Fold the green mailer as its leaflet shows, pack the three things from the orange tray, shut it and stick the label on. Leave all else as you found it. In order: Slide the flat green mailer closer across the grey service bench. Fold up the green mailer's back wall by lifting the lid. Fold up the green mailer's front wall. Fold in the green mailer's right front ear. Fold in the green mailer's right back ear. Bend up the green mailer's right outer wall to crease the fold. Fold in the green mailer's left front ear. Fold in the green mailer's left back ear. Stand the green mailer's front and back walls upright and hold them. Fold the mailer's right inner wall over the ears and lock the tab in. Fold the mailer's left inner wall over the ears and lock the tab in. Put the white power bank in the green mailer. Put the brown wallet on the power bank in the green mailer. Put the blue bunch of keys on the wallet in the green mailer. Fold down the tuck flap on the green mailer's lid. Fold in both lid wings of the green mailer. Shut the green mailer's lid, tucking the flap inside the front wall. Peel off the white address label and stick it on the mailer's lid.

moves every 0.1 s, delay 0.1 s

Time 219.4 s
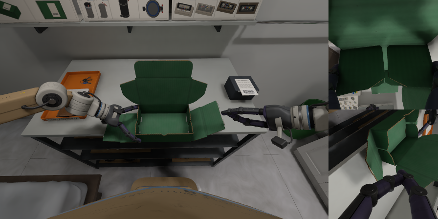C555 R560598303434566537441425529000t500526637i500533656e643540237 L473625315574567506495496600126t500586640i500424645e381562276 E500554

R520541495t500506495
R519546498
R518548499t500506494
R512534499
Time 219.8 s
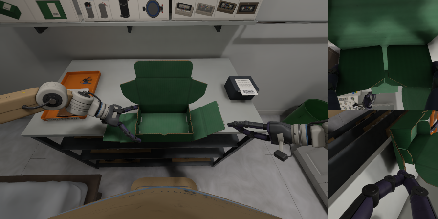C555 R569612300433564538445423532000t500527636i500534656e644541233 L474625315574567506496496600126t500586640i500424644e381562276 E500554

R505516499
Rt500506495
hold
hold
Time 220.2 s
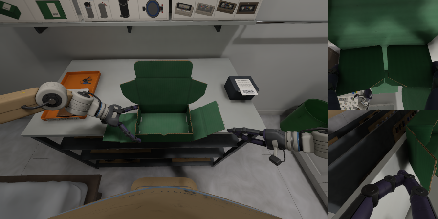C555 R573624300433564538445423532000t500527636i500534656e643544235 L473625315574567506495496600126t500586640i500424644e381562276 E500554

hold
Rt500503497i500486498 Lt500479508i500534507
Rt500488508i500498500
Rt500454520i500521499
Rt500422517i500541493
